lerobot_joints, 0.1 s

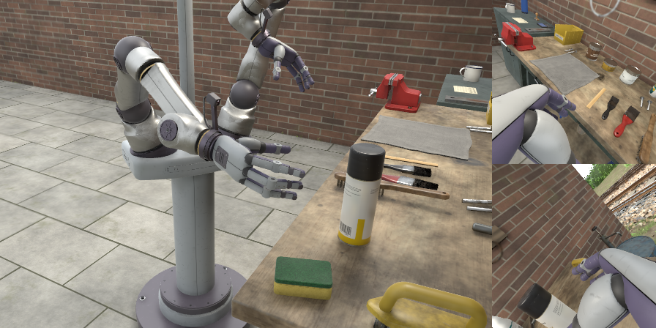R joints -5 48 81 -47 -27 105, 785 -86 157, 37 91 -16, 92 -39 -5, 106, tips 16 -12 136, 28 115 137, 5 116 138, -18 116 134. L joints -42 -1 115 118 -81 -12, 373 188 214, 72 -13 -68, 5 -97 24, 106, tips 17 12 136, 28 -115 137, 5 -116 138, -18 -116 134. Camera 1382 -500 473, -81 43 -41, 46 89 3
{"right_j1.pos": -5.0, "right_j2.pos": 48.2, "right_j3.pos": 81.2, "right_j4.pos": -47.0, "right_j5.pos": -27.4, "right_j6.pos": 105.1, "right_grip.pos": 100, "right_thumb_x.pos": 16.5, "right_thumb_y.pos": -12.2, "right_thumb_z.pos": 135.7, "right_index_x.pos": 28.4, "right_index_y.pos": 114.7, "right_index_z.pos": 137.3, "right_middle_x.pos": 5.5, "right_middle_y.pos": 115.8, "right_middle_z.pos": 137.9, "right_ring_x.pos": -17.6, "right_ring_y.pos": 115.8, "right_ring_z.pos": 133.9, "left_j1.pos": -41.9, "left_j2.pos": -0.8, "left_j3.pos": 114.7, "left_j4.pos": 117.7, "left_j5.pos": -81.4, "left_j6.pos": -11.5, "left_grip.pos": 100, "left_thumb_x.pos": 16.5, "left_thumb_y.pos": 12.1, "left_thumb_z.pos": 135.8, "left_index_x.pos": 28.4, "left_index_y.pos": -114.9, "left_index_z.pos": 137.3, "left_middle_x.pos": 5.5, "left_middle_y.pos": -115.6, "left_middle_z.pos": 137.8, "left_ring_x.pos": -17.6, "left_ring_y.pos": -116.1, "left_ring_z.pos": 133.8}

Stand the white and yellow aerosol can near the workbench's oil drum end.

{"right_j1.pos": -4.8, "right_j2.pos": 52.8, "right_j3.pos": 76.8, "right_j4.pos": -45.8, "right_j5.pos": -32.3, "right_j6.pos": 103.1, "right_grip.pos": 100, "right_thumb_x.pos": 16.4, "right_thumb_y.pos": -12.1, "right_thumb_z.pos": 135.7, "right_index_x.pos": 28.4, "right_index_y.pos": 114.7, "right_index_z.pos": 137.3, "right_middle_x.pos": 5.5, "right_middle_y.pos": 115.7, "right_middle_z.pos": 137.9, "right_ring_x.pos": -17.6, "right_ring_y.pos": 115.8, "right_ring_z.pos": 133.9, "left_j1.pos": -41.9, "left_j2.pos": -0.8, "left_j3.pos": 114.7, "left_j4.pos": 117.7, "left_j5.pos": -81.4, "left_j6.pos": -11.6, "left_grip.pos": 100, "left_thumb_x.pos": 16.5, "left_thumb_y.pos": 12.1, "left_thumb_z.pos": 135.8, "left_index_x.pos": 28.4, "left_index_y.pos": -114.9, "left_index_z.pos": 137.3, "left_middle_x.pos": 5.5, "left_middle_y.pos": -115.6, "left_middle_z.pos": 137.8, "left_ring_x.pos": -17.6, "left_ring_y.pos": -116.1, "left_ring_z.pos": 133.8}
